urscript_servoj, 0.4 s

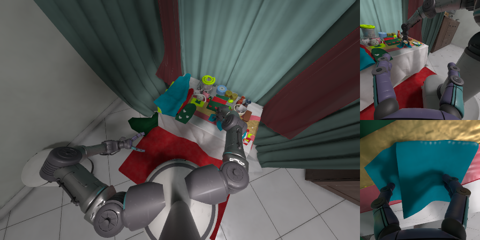R joints 78 37 29 40 140 41 -44, 378 -400 11, 4 -11 -99, -84 -54 3, 75, tips 0 -45 95, 8 38 97, -8 43 96. L joints 105 44 17 97 40 -71 -61, 285 126 202, -7 -99 -7, -99 7 8, 83, tips 0 50 96, 8 -49 97, -8 -49 97. Torso joints 21. Camera 42 -16 823, 46 -12 -88, -25 -97 0
servoj([1.3681, 0.6387, 0.5085, 0.6921, 2.4432, 0.7174, -0.7631]) # right
rq_move(26) # right
set_thumb([0.000, -0.045, 0.095]) # right
set_index([0.008, 0.038, 0.097]) # right
set_middle([-0.008, 0.043, 0.096]) # right
servoj([1.8347, 0.7651, 0.3012, 1.6885, 0.7052, -1.2369, -1.0724]) # left
rq_move(0) # left
set_thumb([0.000, 0.050, 0.096]) # left
set_index([0.008, -0.049, 0.097]) # left
set_middle([-0.008, -0.049, 0.097]) # left
set_torso([0.021])

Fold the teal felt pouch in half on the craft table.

servoj([1.3563, 0.6449, 0.5225, 0.6811, 2.4539, 0.7326, -0.7766]) # right
rq_move(91) # right
set_thumb([0.000, -0.038, 0.096]) # right
set_index([0.008, 0.031, 0.097]) # right
set_middle([-0.008, 0.035, 0.097]) # right
